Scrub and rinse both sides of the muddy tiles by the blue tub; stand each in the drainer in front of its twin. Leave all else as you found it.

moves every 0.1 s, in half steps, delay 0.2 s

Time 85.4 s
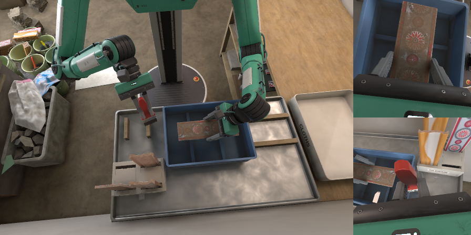C567 R473638311530569435409502459019e383650374 L525674311443582496492499600075e580662397

hold
R498498502
hold
hold
hold
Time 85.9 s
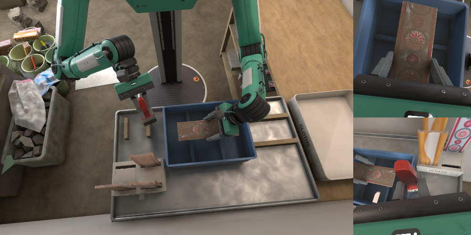C567 R472638310531569435409502459019e383650374 L525674311443582496492499600075e580662397

L500514504
L500532504
L502556504
L502568504
L500566504
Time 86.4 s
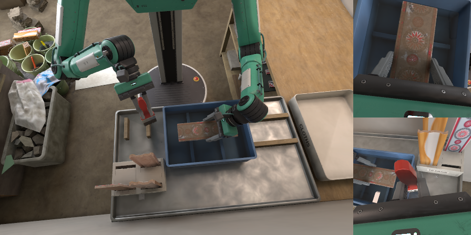C567 R472638310531569435409502459019e383650374 L525679311443582496492499600075e579663398

L500550502
L500538502
L500528502
L500518502
L500510502
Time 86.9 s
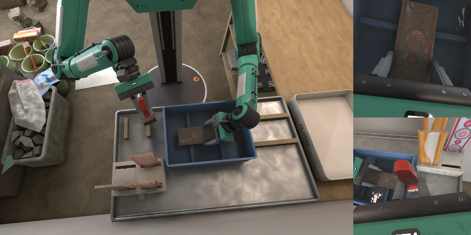C567 R472638310531569435409502459019e383650374 L525695312443582496492499600075e578665403

hold
hold
hold
L500498502500500500525
hold
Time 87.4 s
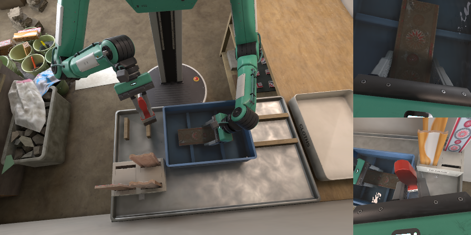C567 R472638310531569435409502459019e383650374 L525697312443582496492499600075e578666403

hold
hold
L502492502
L508482504
L518462503
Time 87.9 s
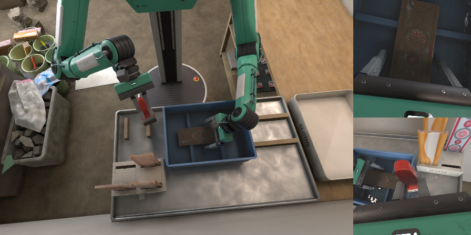C567 R472638310531569435409502459019e383650374 L525697312443582496492499600100e578666403

L530438505
R508498504 L542424504
R520498503 L552418506
R542500504 L562424508
R568502505 L574434509e552472494
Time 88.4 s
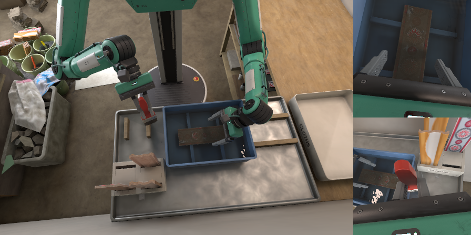C567 R474638311531569435409502459019e384651374 L533682312443582496492499600100e582663402

R590502508 L582448511e574460501
R600500510 L590460510e574458509
R602504510 L594470510e575454513
R600506510 L597472512e573452517
R590522510500498500500 L595474512e559458516
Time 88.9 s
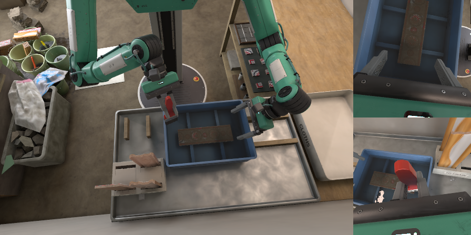C567 R495639312530569435409502459019e402653368 L555668314443582496492499600100e598655402

R574546507 L586476511e547464512
R548574506 L570480507e546460510
R518590503 L546484506e536464507
R500588504 L524490505e520480503
R496566502
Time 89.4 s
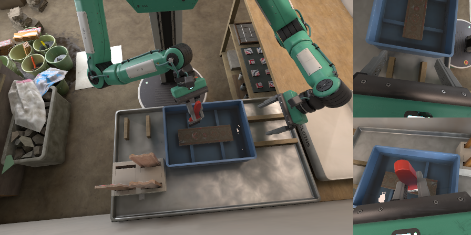C567 R516652313530570435409501459019e419655368 L578662316443582496492499600100e615643407

R496542502
R498524502
R498510502 L500498502
hold
R496500502
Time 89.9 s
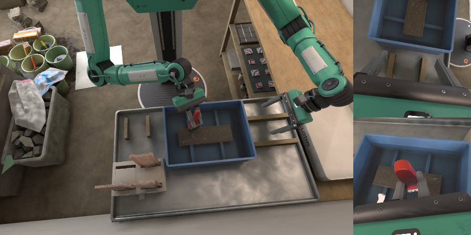C567 R516666313531569435409501459019e415660374 L580662316443582496492499600100e618641408

hold
hold
hold
hold
L494498502
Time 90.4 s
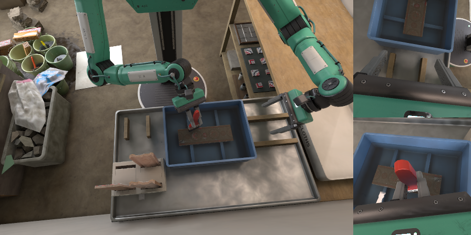C567 R516666313531569435409501459019e415660374 L580662316443582496492499600100e618641408

hold
hold
hold
hold
R498502500
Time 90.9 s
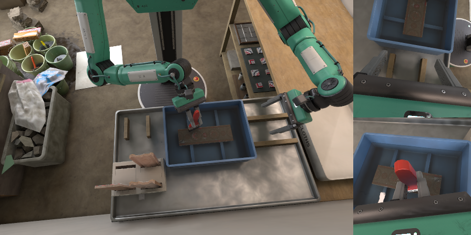C567 R516666313531569435409501459019e415660374 L580662316443582496492499600100e617641408

R498506500
R496506502
R496504502
R498498502
hold
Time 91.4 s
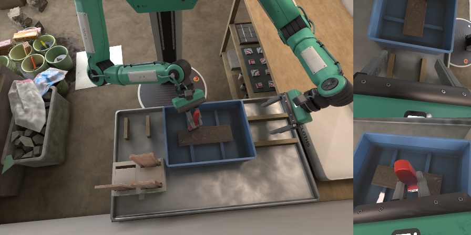C567 R516667313531569435409502459019e415660375 L580662316443582496492499600100e617641408

hold
hold
hold
hold
R514498503
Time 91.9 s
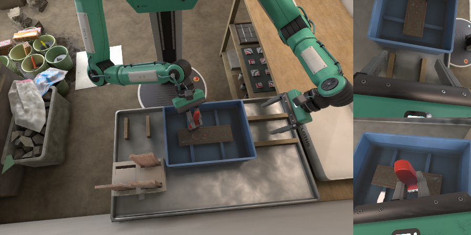C567 R516667313531569435409501459019e415660375 L580662316443582496492499600100e617641408

R556498508
R595500512
R611500516
R609500514
R607500514
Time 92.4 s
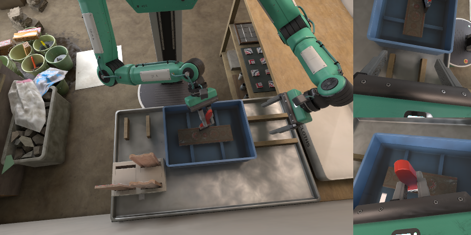C567 R530667314530570435409501459019e426660374 L580662316443582496492499600100e617641408

R570500511
R486500503500500500500
R412500493
R381498489
R379498487
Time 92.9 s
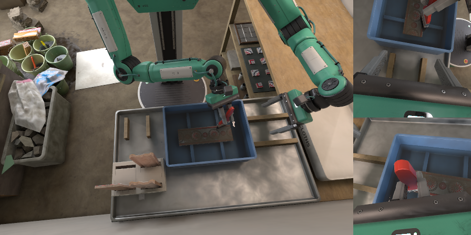C567 R546667316530570435409501459019e443658375 L580662316443582496492499600100e617641408

R385498489
R388500490
R386500490
R420500491
R506500496
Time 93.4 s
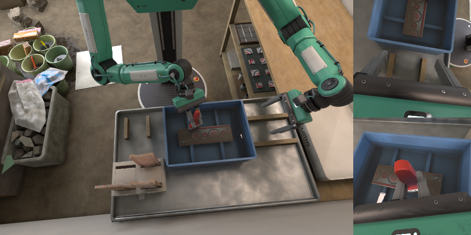C567 R516667313531570435409501459019e417663378 L580662316443582496492499600100e617641408

R582500503
R612500506
R612500506
R608500506
R606500508
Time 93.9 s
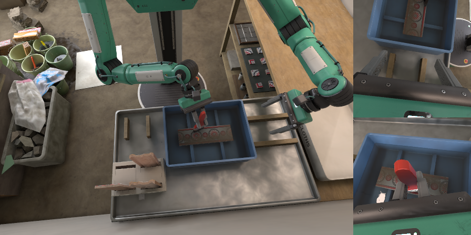C567 R524667312530570435409501459019e423662377 L580662316443582496492499600100e617641408

R610500506
R576498503
R488498494
R415498485
R385498481
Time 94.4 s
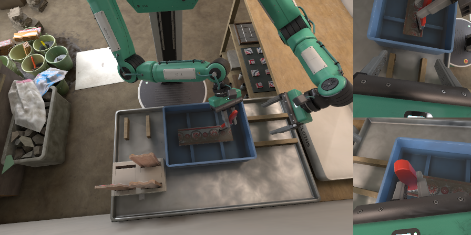C567 R549667313530570435409501459019e448658377 L580662316443582496492499600100e617641408

R383498483
R387498482
R391500482
R389500482
R423500487
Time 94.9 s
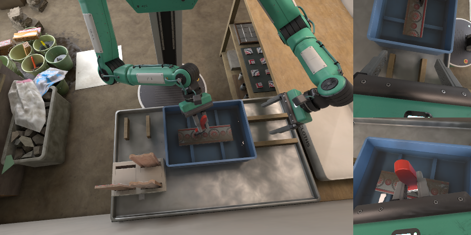C567 R519667308530570435409501459019e425663378 L580662316443582496492499600100e617641408

R508500494
R582500501
R614500506
R614500508
R608500506
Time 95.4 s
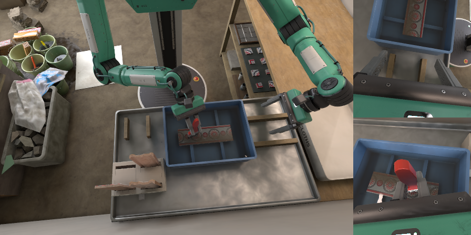C567 R518667306530570435409501459019e420663378 L580662316443582496492499600100e617641408

R610500508
R610500506
R576500503
R490500494
R415500485
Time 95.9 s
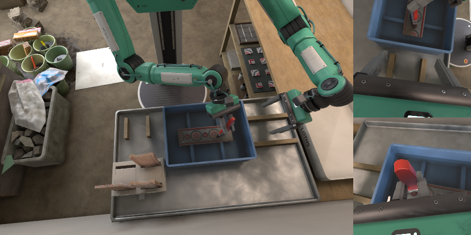C567 R548667307530570435409501459019e448658377 L580662316443582496492499600100e617641408

R381500481
R381498483
R387498482
R387500482
R387500482
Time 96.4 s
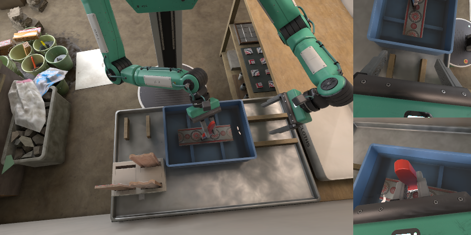C567 R525667303531570435409502459019e433662377 L579662316443582496492499600100e617641408

R421500487
R506500498
R582500509
R615500513
R613500514
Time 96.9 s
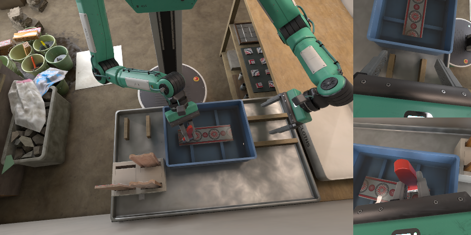C567 R512667300530570435409501459019e418663379 L579661316443582496492499600100e617641408

R609500514
R607500514
R607500514
R576500511e555470486
R540500506e519474473
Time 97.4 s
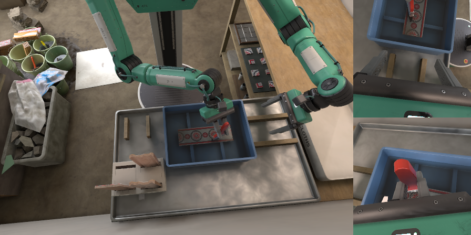C567 R543667303530570435409501459019e445659377 L580662316443582496492499600100e617641408

R518498503
R508498504
hold
hold
R484500501
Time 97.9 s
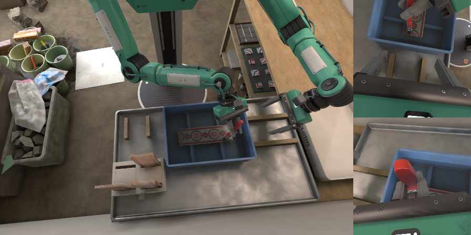C567 R552668304530570435409501459019e453654374 L580662316443582496492499600100e617641408

R442500498
R402498496
R386498496
R386498496
R388498496
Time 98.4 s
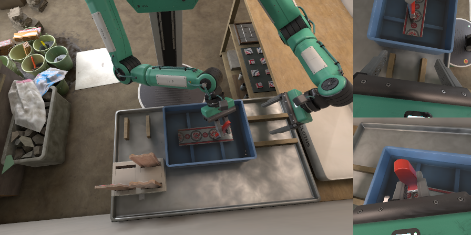C567 R538667303531570435409501459019e443658375 L580662316443582496492499600100e617641408

R386498496
R386498498
R416498501
R498500508
R579500515
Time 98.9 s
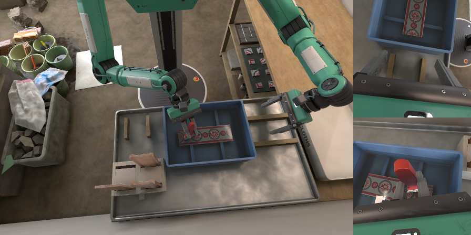C567 R508667303530570435409501459019e418664379 L580662316443582496492499600100e617641408

R613500520
R615500521
R607500522
R605500522
R607500522
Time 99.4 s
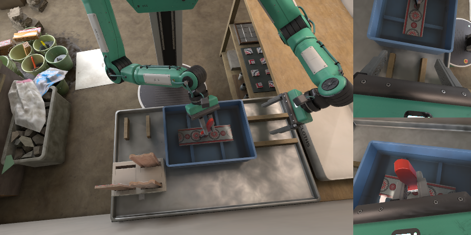C567 R530667306530570435409501459019e433663379 L580662316443582496492499600100e617641408

R581500517e562474490
R542500508e521476473
R490500502
R434498501e442514494
R396498498
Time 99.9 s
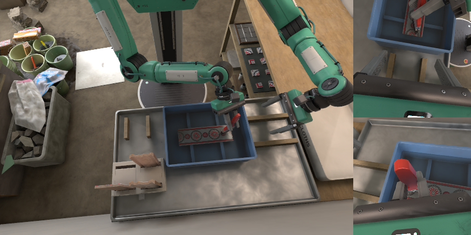C567 R550668310530570435409501459019e451657377 L580662316443582496492499600100e617641408

R384498497
R386498498e404518506
R388498496
R386500496
R386500496e400504514
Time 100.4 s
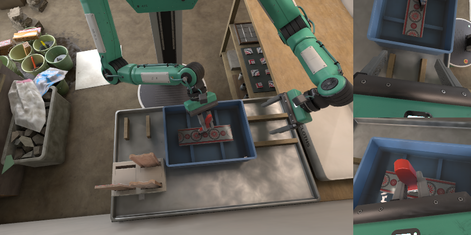C567 R523667309530570435409501459019e429662378 L580662316443582496492499600100e617641408

R444500504
R534500511
R597500518
R613500520
R611500522e596490492
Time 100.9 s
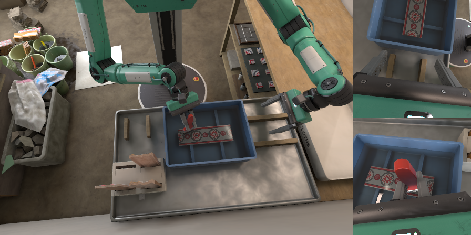C567 R513667310530570435409501459019e415664380 L579662316443582496492499600100e617641408

R607500522
R607500520
R609500520
R553500512e544486498
R462498499
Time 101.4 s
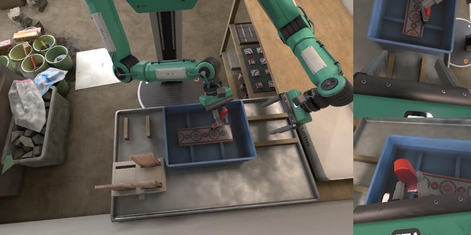C567 R543667315530570435409501459019e442661379 L580662316443582496492499600100e617641408

R397498488
R379498485
R383498487e404514500
R389498486
R389498486
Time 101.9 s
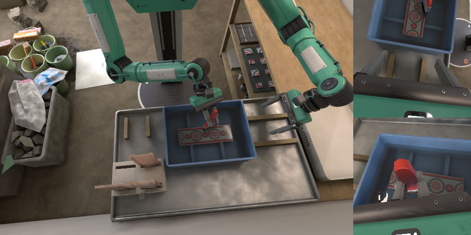C567 R529667314531570435409501459019e434663380 L579662316443582496492499600100e617641408

R387500486e400500508
R416498489
R460498496
hold
hold
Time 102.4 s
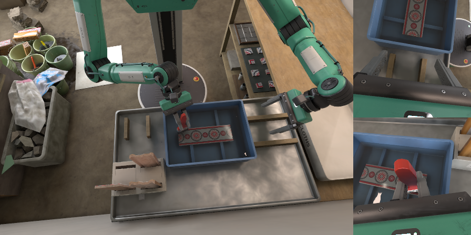C567 R503667311531570435409501459019e409664382 L580662316443582496492499600100e618641408

hold
R492486502502502498500
R486470501506504496500
R480444501512508494500
R472424501518512489500
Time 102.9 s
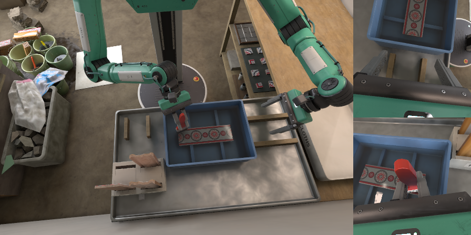C567 R502666311530570436408502460019e408664382 L580662316443582496492499600100e617641408

R468422501522516487500
R466430501524518487500
R468448501526518487500e521488479
R472466501527518485500
R474478501527518485500
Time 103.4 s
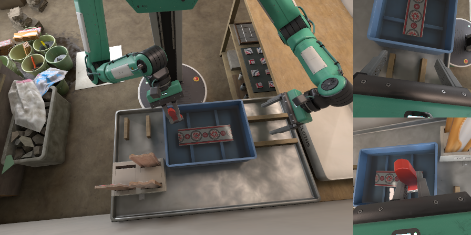C567 R495647311530578445405519474019e413662376 L580662316443582496492499600100e617641408

R474488501525518485500
R476494501525518485500
R476496501527520485500 L496498502
R478498501527520485500 L486500501
R478500501527518485500e502498496 L472504499
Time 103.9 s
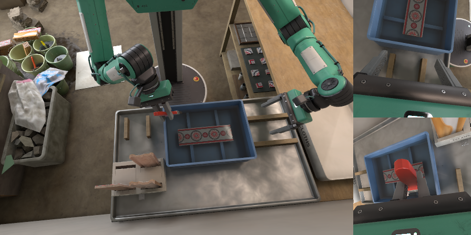C567 R488643310535585461407537498019e418661375 L580662316443582496492499600100e617641408

R478500503525518485500e484492489 L446508496500500498500
R476498501525518485500e477490487 L424512495
R478498501527518485500e477490487 L412514493500500496500
R480496501527518485500e478492489 L406516492
R480498501525518485500e476492491 L404516492500500498500
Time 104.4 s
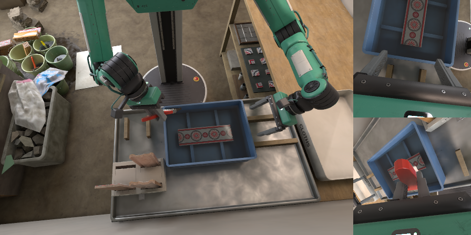C567 R483644310542588477415547524019e418661375 L567665315444583496492499600100e614644406

R478498501525518485500e474494493 L404518494500500498500
R478496501527518483500e472492493 L402518494
R480496501527518485500e472492495 L406516492500500496500
R480496501525518485500e470492495 L410516492
R482496501524516487500e470492497 L420514493
